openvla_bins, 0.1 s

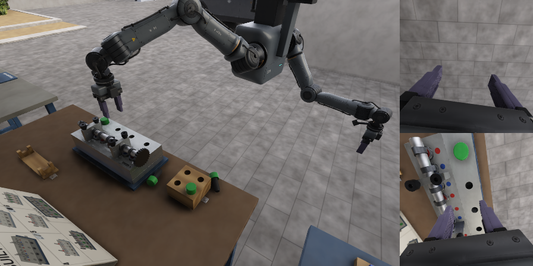R -351 -88 861, -2 79 61, 60 -48 64, 52. L 912 76 1197, -1 79 61, 67 -45 59, 94. Base. Camera 1526, 1 -79 -61

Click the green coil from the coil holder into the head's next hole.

142 135 119 128 121 123 142 128 128 128 128 128 128 255 128 128 128
